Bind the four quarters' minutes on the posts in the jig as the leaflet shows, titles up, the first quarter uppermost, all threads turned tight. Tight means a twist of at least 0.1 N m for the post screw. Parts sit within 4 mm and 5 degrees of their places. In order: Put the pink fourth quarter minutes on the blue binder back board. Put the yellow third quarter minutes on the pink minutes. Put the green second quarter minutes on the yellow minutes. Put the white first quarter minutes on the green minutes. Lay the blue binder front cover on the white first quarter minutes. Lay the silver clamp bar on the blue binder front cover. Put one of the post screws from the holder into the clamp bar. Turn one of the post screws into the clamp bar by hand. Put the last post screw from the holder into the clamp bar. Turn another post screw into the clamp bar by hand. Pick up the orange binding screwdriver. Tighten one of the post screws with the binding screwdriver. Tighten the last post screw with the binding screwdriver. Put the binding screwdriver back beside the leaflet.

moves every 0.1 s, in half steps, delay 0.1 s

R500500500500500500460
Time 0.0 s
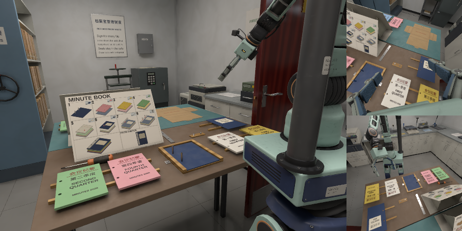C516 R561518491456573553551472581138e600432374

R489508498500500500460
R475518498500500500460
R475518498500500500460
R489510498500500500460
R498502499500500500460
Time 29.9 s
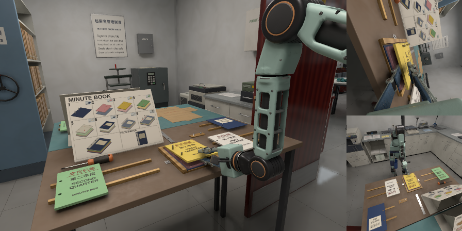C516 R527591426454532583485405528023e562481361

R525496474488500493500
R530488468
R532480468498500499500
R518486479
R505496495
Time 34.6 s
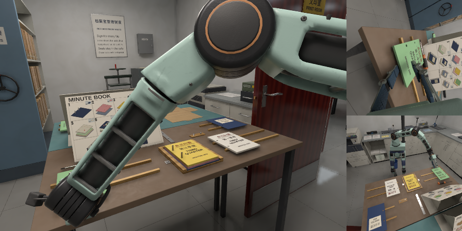C516 R429594374462555574475416549049e519496320

R497488505
R497486505502500501500
R499490502507500504500
R500492500512500506500
R502494500516500507500e489510478
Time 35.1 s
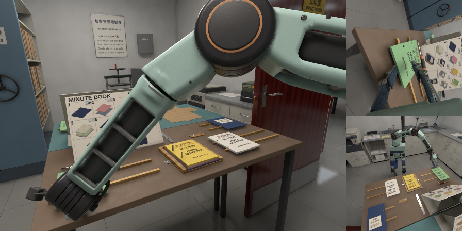C516 R428592375461553576476415547051e519495319

R500496500519500510500
R500498498519500510500
R501498498519500510500
R501500498521500511500
R500500498521500511500
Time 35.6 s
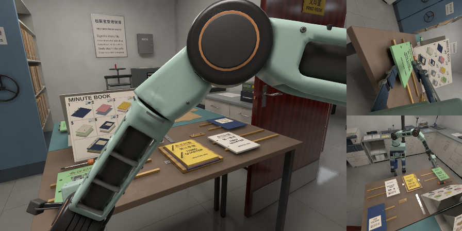C516 R429591375457536583483407532051e516499314

R500500498521500511500
R502500500519500510500
R502502500518500508500
R500500502516500508500
R497502507512500507500
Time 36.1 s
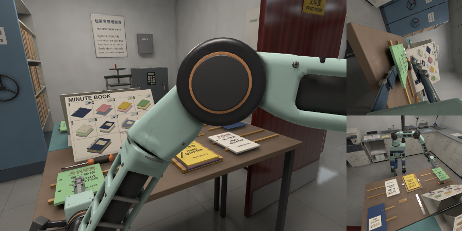C516 R429591375454516588492401514051e513509309

R494500510507500504500
R492500516
R490498519
R490500521
R490502519500500500460
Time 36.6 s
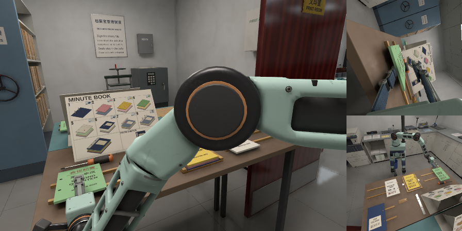C516 R427591378454509588496400508051e512516310

R493502514502500500460
R499504504500500500460
R500504500500500500460
R500504500500500500471
hold
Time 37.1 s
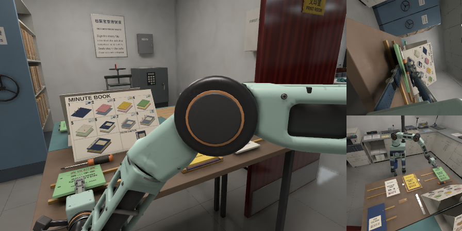C516 R426592381454509589496400508016e512518310

hold
hold
hold
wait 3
R501498498
hold
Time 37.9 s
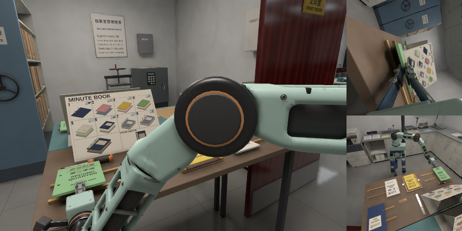C516 R426592381454510588495400508007e512517310

hold
hold
R545494506502498500500
R590486514504498499500e508436506
R607480520
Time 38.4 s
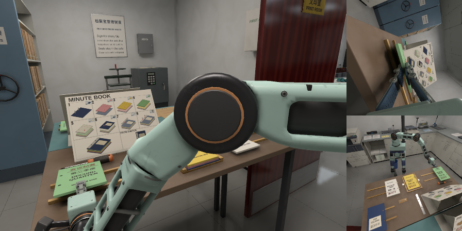C516 R429592380454510588495400508007e513514311

R605482519504502499500
R608484522506504499500
R607484526506502501500
R604486533506502501500
R602488540506502499500e510484518
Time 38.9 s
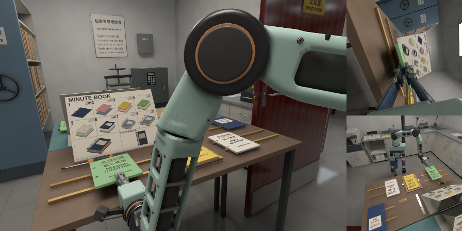C516 R458588386453507588494400505007e516499315

R601488544506502499500
R599488547
R598490549504502501500
R598492549506502501500
R596494551506500499500e513512536
